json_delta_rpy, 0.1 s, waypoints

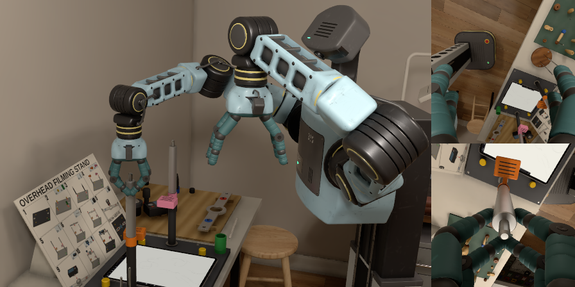R 543 -44 332, 0 0 -100, -100 -3 0, 17, tips 19 -16 131, 19 18 131, -19 6 127, -19 -4 127. L 312 236 512, 0 0 -100, 100 0 0, 112, tips 19 66 131, 19 -66 131, -19 -66 131, -19 66 131. Base. Camera 483 1159 820, -12 -95 -29, -99 11 4

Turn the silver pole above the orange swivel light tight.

{"right": {"position": {"x": 9.9, "y": -2.9, "z": 0.4}, "rotation": {"roll": -0.1, "pitch": 0.1, "yaw": -34.0}, "grip": 0.03, "thumb": {"thumb_x": 0.0, "thumb_y": 24.0, "thumb_z": -12.0}, "index": {"index_x": -0.5, "index_y": -36.5, "index_z": -21.5}, "middle": {"middle_x": 0.0, "middle_y": -22.6, "middle_z": -14.5}, "ring": {"ring_x": 0.0, "ring_y": 21.6, "ring_z": -14.5}}, "left": {"position": {"x": -0.5, "y": 0.4, "z": 0.1}, "rotation": {"roll": 0.1, "pitch": 0.0, "yaw": -0.5}}, "base": {"forward": 0.2, "left": -0.4, "turn_left": 0.0}}
